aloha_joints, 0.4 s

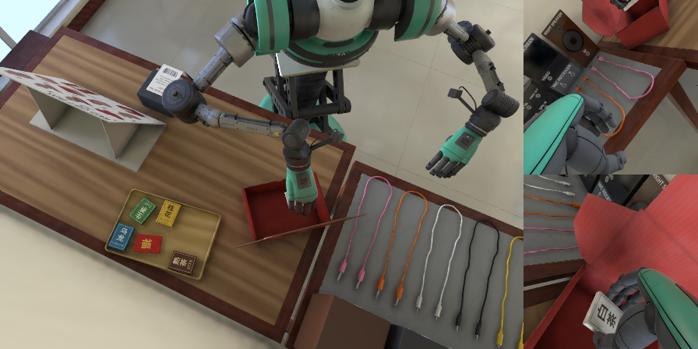R joints 66 57 -50 124 50 -85 52, 514 -181 125, -1 0 -100, 100 6 -1, 47, tips 15 14 124, 21 76 125, 4 76 125, -12 72 121, -28 71 109. L joints 25 59 -5 120 80 -73 -24, 481 241 109, 12 -2 -99, -58 81 -9, 35, tips 15 -22 124, 21 -72 125, 4 -72 125, -12 -72 121, -27 -74 109. Torso joints 184. Base. Camera 720 -365 975, -32 9 -94, 19 98 3
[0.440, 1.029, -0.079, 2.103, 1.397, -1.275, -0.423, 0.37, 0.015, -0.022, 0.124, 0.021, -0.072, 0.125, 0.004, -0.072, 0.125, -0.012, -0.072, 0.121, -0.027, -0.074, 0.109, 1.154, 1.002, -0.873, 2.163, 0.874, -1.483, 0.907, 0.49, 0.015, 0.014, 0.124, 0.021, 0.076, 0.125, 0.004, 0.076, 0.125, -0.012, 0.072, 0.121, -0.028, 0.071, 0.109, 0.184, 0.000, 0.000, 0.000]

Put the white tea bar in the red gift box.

[0.440, 1.028, -0.079, 2.103, 1.396, -1.276, -0.422, 0.36, 0.016, -0.022, 0.125, 0.022, -0.072, 0.126, 0.004, -0.071, 0.125, -0.012, -0.072, 0.122, -0.027, -0.074, 0.109, 1.118, 1.010, -0.889, 2.155, 0.841, -1.442, 0.907, 0.33, 0.016, 0.029, 0.122, 0.021, 0.065, 0.124, 0.004, 0.071, 0.124, -0.013, 0.072, 0.121, -0.027, 0.071, 0.109, 0.184, 0.000, 0.000, 0.000]
